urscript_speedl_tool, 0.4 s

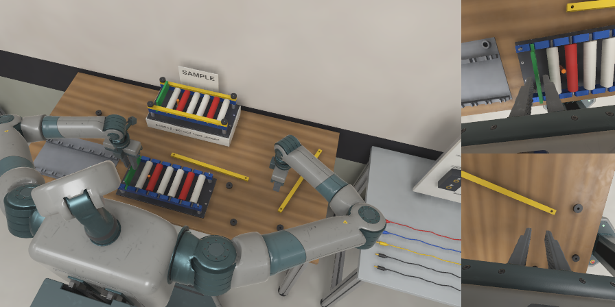R 197 1301 652, 0 100 0, -36 0 -93, 30. L -378 1316 741, 0 100 0, 96 0 -29, 22. Base. Camera 2235, 1 86 52, 100 -1 0

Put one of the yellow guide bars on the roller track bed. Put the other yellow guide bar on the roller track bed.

speedl(in_tool([0.025, -0.024, 0.020, -0.01, 0.00, 0.71]), a=5) # right
rq_move(195) # right
speedl(in_tool([0.058, 0.075, -0.012, 0.00, 0.01, 0.63]), a=5) # left
rq_move(211) # left
set_base([0.000, 0.000, 0.000])
